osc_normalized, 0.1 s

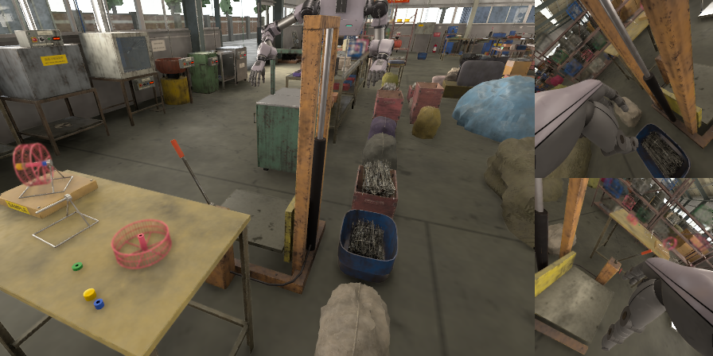R 378 -439 272, 0 0 -100, 100 0 0, 96, tips 15 -12 123, 26 105 124, 5 106 125, -16 106 122, -40 102 103. L 379 268 305, 0 0 -100, -97 25 0, 31, tips 15 -15 124, 23 -78 125, 5 -43 74, -11 -40 66, -27 -38 60. Base. Camera 2157 333 625, -81 -33 -49, -37 93 -1

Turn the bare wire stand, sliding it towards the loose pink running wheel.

[0.000, 0.000, 0.000, 0.000, 0.000, 0.000, -1.00, 0.000, 0.000, 0.000, 0.000, 0.000, 0.000, 0.000, 0.000, 0.000, 0.000, 0.000, 0.000, 0.000, 0.000, 0.000, 0.000, 0.000, 0.000, 0.000, 0.000, 0.000, 0.36, 0.000, 0.000, 0.000, 0.000, 0.000, 0.000, 0.000, 0.000, 0.000, 0.000, 0.000, 0.000, 0.000, 0.000, 0.000, -0.052, -0.162, 0.003]
